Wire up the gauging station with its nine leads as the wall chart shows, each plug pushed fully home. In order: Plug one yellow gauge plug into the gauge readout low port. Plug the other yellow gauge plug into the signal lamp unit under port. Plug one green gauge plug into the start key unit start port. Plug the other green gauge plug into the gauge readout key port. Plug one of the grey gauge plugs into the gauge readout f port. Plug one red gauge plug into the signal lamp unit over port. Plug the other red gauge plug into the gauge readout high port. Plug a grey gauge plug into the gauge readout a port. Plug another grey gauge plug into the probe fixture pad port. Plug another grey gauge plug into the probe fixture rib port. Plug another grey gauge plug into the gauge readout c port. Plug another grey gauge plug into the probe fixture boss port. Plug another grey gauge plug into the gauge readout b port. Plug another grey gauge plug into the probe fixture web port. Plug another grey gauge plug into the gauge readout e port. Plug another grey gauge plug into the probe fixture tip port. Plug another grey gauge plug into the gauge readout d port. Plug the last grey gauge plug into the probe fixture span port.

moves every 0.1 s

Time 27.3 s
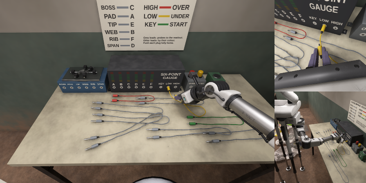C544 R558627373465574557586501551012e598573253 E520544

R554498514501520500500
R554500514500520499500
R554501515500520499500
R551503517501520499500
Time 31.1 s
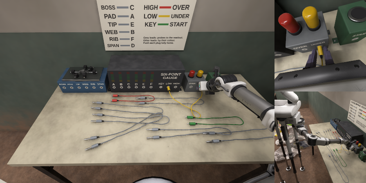C544 R596633396499574567600500501022e595571269 E520544

hold
R500499500
R499493494501498500500
R498486487501495500500
R498484482500491500500
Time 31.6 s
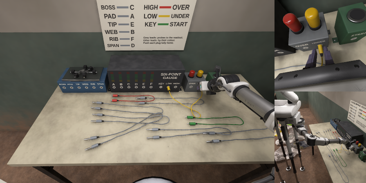C544 R596630393497574568600500504022e595570265 E520544

R497489482499485500500
R496494483499482501500
R495495483500481501500
R494495482500481500500
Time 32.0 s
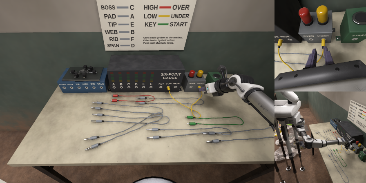C544 R594626386482574565596500527022e597576259 E520544

R493496481500481500500
R492498482500481500500
R493499481499481500500
R493500481499481500500
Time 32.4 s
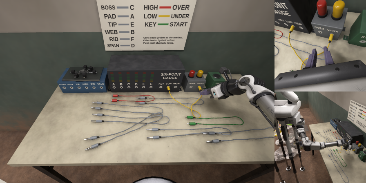C544 R591625379467573559587499549022e598582255 E520544

R493500482499481500500
R493501482499481500500
R493500481499482501500
R493501481500482501500
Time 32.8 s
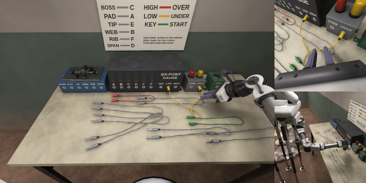C544 R589625371453574548571499571022e597585256 E520544

R493501481500481500500
R492501482499481500500
R493502481499481500500
R492502481499481500500
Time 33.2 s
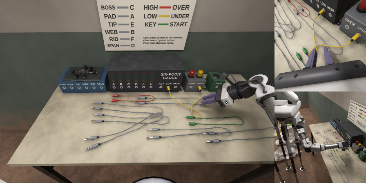C544 R585625362440574532546500589022e597586257 E520544

R493503481499481500500
R492503482499482500500
R492504482500482500500
R491506483500481500500
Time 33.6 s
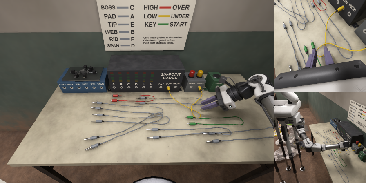C544 R582627354434574515522499598022e597587259 E520544

R491507485499482500500
R491509490499485500500
R492509494499489500500
R495507497500494500500
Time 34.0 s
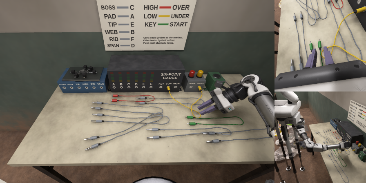C544 R578630350433574500500499600022e596588263 E520544

hold
hold
hold
R487509500499505500500
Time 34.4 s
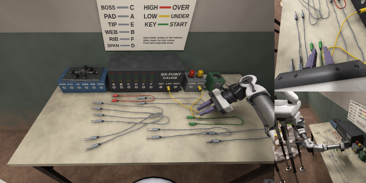C544 R578631350433574500499499600022e596589263 E520544

R476519499499509499500
R477524498500508499500
R486522499500505500500
R494518500
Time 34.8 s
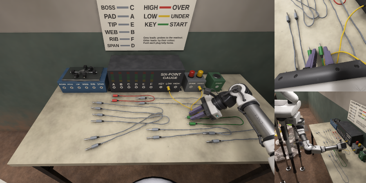C544 R569640349433574505508500600022e596594258 E520544

R498512500
R500506500
hold
hold
R500503500500500500477
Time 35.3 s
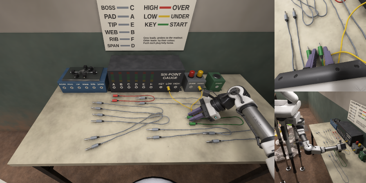C544 R569642349433574506509500600022e596596257 E520544

hold
hold
hold
hold
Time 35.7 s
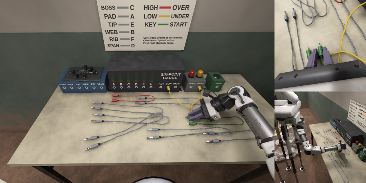C544 R569642349433574506509500600012e596596257 E520544

hold
hold
hold
R500497500499502500500
R501486500499506499500
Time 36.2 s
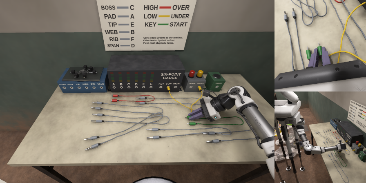C544 R569642349433574506509500600011e596596257 E520544

R504475503500511499500
R508470506501516500500
R514474510501518501500
R521479513500519500500
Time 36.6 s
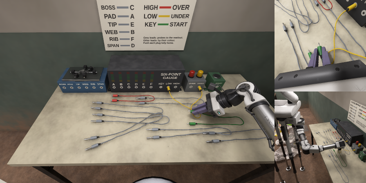C544 R573631352436574520530500596011e597591252 E520544

R525485516500519500500e502487495
R527491518501519500500
R529496518501519500500
R529498518501520500500
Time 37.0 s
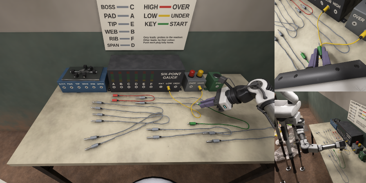C544 R584626359444574536554500584011e598587250 E520544

R530499518501520499500
R529500518501519499500
R529500518500519499500
R529500518500519500500
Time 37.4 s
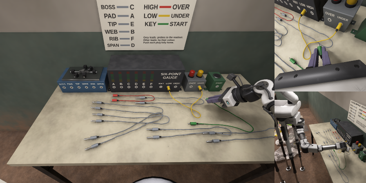C544 R596626366456574550575500566011e598585251 E520544

R530500518501519500500
R530500518501519500500
R529500518500520499500
R529500518500520499500
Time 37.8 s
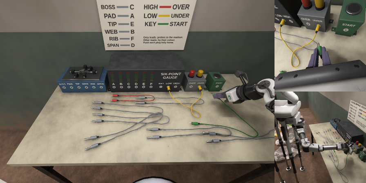C544 R608626374471575560590501543011e598583253 E520544

R528501519501519499500
R528503520501519499500
R525505521501519499500
R522508522501519500500
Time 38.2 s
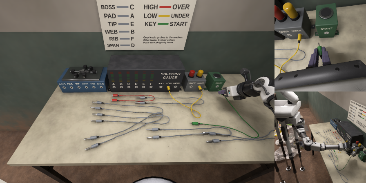C544 R620628382489575566599500517011e597580259 E520544

R515510521500515500500
R508512518500509499500
R503509513500504499500
hold
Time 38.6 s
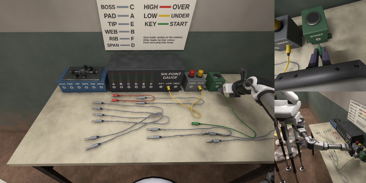C544 R624632389499574567600500502011e596579266 E520544

R500501501
hold
hold
R499501504500501500500
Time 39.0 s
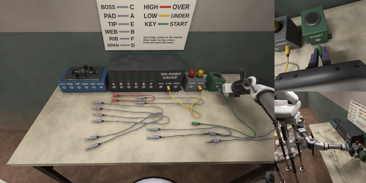C544 R624632390499574567600500501011e596580266 E520544

R499502508
R499501510500501500500
R500500510
R499500511
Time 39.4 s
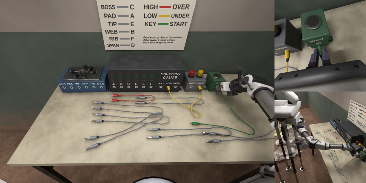C544 R624633393500575566600500500011e595580270 E520544

R499500512
R500501512
R500501511
R500501511
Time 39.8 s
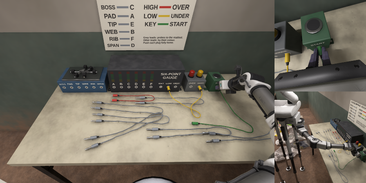C544 R623633396500575566600500500011e594580274 E520544

R500501509
R500501506
R500501503
R500500502
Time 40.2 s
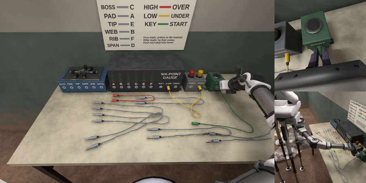C544 R623633396500575566600500500011e594580273 E520544

hold
hold
R500500500500500500500
hold
hold
hold
R500500500500500500510
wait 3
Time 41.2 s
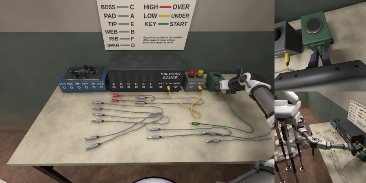C544 R623633396500575566600500500018e594580273 E520544

hold
hold
R499497497500499500500
R498490490501497500500
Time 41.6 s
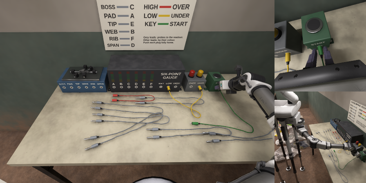C544 R623632395500575566600500501021e594580272 E520544

R496484482501494500500
R493484478500488500500
R489488477499483500500
R487493477500481500500
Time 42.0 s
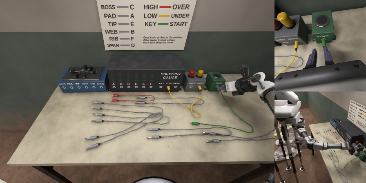C544 R621626387490575566599499516021e596579264 E520544

R485496476500481501500
R483497477500481501500
R483498477499481501500
R482500478499481500500
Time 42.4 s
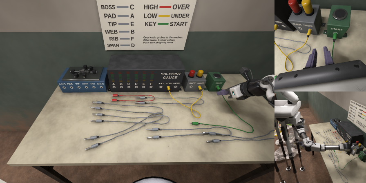C544 R613624376471574560590500544021e597583258 E520544

R482501478499481500500
R482501478499481501500
R483501477499481501500
R482501477500481500500
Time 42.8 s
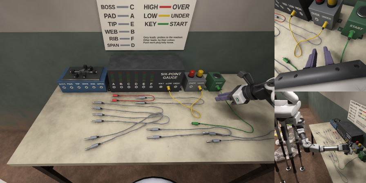C544 R607625368457574551577500564021e597585256 E520544

R482501477500481500500
R482501477499481501500
R482501478499481501500
R482501478499481500500
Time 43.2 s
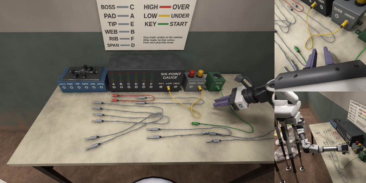C544 R598625358444574536554499584021e597587254 E520544

R483501477499481500500
R483501477499481501500
R482502477499481501500
R482503478499481500500
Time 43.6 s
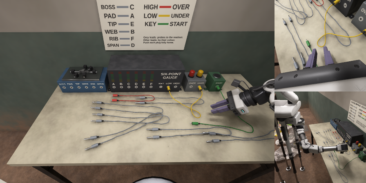C544 R592625349437574522532500595021e597587253 E520544

R482504479500482500500
R482506480500482500500
R483508483499483500500
R486510490499487500500
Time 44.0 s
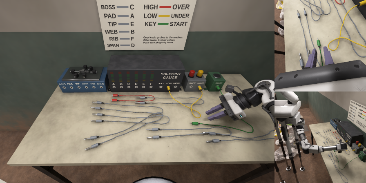C544 R584628340433575503505499600021e597589253 E520544

R490510495499491501500
R495506498
R498502499500499500500
hold
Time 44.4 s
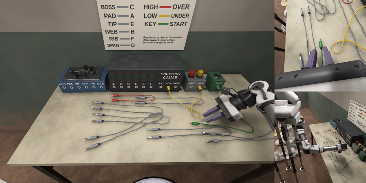C544 R582630339433574499499500600021e597590254 E520544

hold
R487509501500502500500
R474518501500504500500
R475524500500504500500
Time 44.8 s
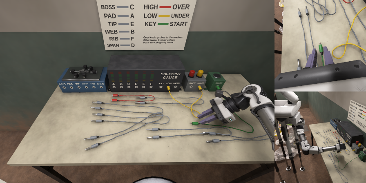C544 R575635340433574502502500600021e597593252 E520544

R486523500
R494518500
R498511500
R500505500
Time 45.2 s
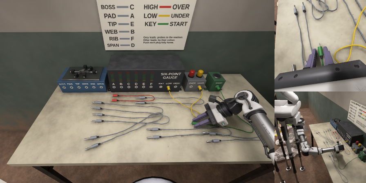C544 R572641340433574503503500600021e596597250 E520544

hold
hold
R501502500500500500478
hold
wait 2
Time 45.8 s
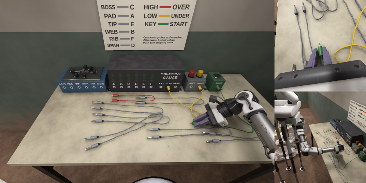C544 R573641340433574503504499600013e596597250 E520544

hold
hold
R500497500499503500500
R499486501499507500500
R497476504500512500500e503486488
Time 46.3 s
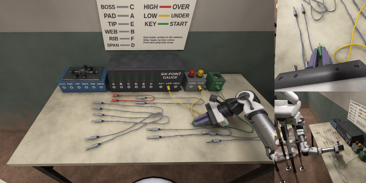C544 R572639340433574505508500600012e596596249 E520544

R494472507501516499500e503485485
R491475511501519500500
R487479516501520500500
R484484520501520501500
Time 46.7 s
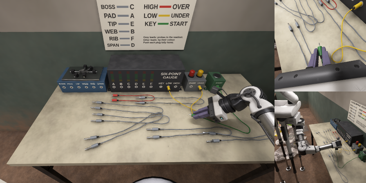C544 R569628344437574522533500594012e597591243 E520544

R482489522501520500500
R481494523501520500500
R480497523501519500500
R480499523501519501500
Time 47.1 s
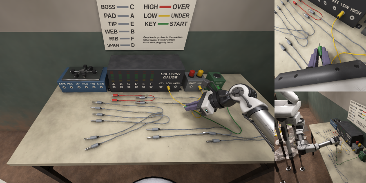C544 R561625354446574539558500581012e598588242 E520544

R481500523500520500500
R481500523500520500500
R480500523501520500500
R480501523501520500500
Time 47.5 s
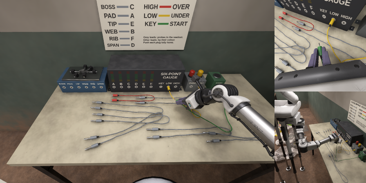C544 R553625363458574552579500562012e598582246 E520544

R481500523501520500500
R482500524501520500500
R482501524500520500500
R482502524500520500500
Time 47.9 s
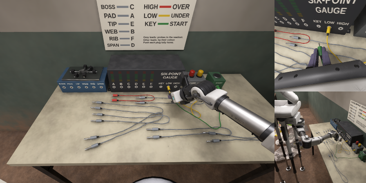C544 R545626373475574562593500537012e597572256 E520544

R483502525501520500500
R486504525501520500500
R489507525501519500500
R492509522501516500500
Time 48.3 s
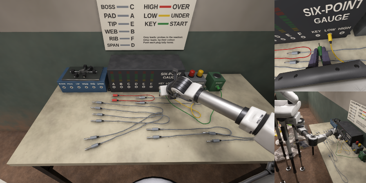C544 R539628383493574566599500511012e594572272 E520544

R495511519501510500500
R498509513500505500500
hold
hold
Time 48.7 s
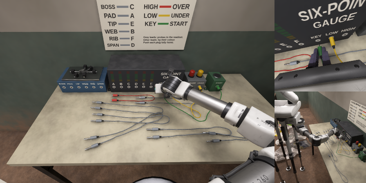C544 R538631389499574567600500501012e591576279 E520544

R500499500
hold
R499500502
R499501505
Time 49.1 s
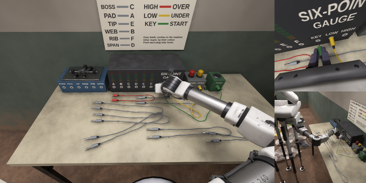C544 R538631389499574567600500501012e591576279 E520544

R498501508e498499506
R499500510e498498506
R500500510501500500500e497498507
R500500512e497499507
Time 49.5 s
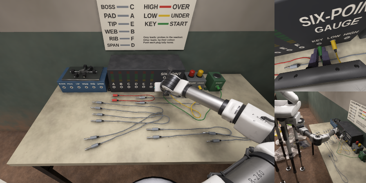C544 R537632393499574567600500501012e590575282 E520544

R500500513e496502509
R500500511
R500501512
R500501509
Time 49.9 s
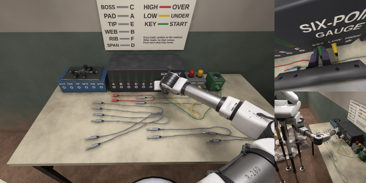C544 R537632395499575566600500501012e589575285 E520544

R500501508
R500500505
R500500503
R500500503
